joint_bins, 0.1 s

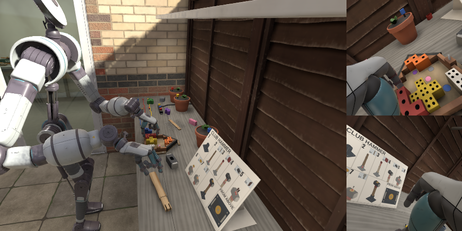R joints -18 46 17 121 -4 -54 58, 518 -600 950, 37 -28 -88, 76 -46 47, 36, tips 22 19 153, 22 96 155, 8 54 93. L joints 26 15 -48 109 -5 -84 49, 561 -51 822, 1 0 -100, -100 2 -1, 48, tips 22 -11 153, 21 -103 154, 9 -56 79. Torso joints 561. Base. Camera 453 -1340 1571, 19 89 -42, 98 -20 2

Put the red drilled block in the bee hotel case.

128 128 128 128 128 128 128 77 128 128 128 128 128 128 128 128 128 128 128 128 128 128 128 128 71 128 128 128 128 128 128 128 128 128 128 128 128 128
